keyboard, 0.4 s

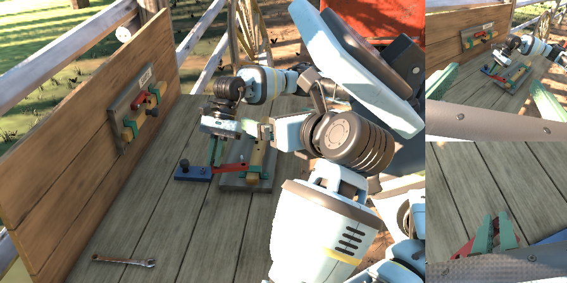R -58 676 940, -28 80 -53, -88 0 47, 11. L 81 375 634, -38 29 88, 93 12 36, 110. Base. Camera 812, -5 54 84, 100 9 0

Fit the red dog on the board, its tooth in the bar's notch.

R> d2 w75 e33 x11
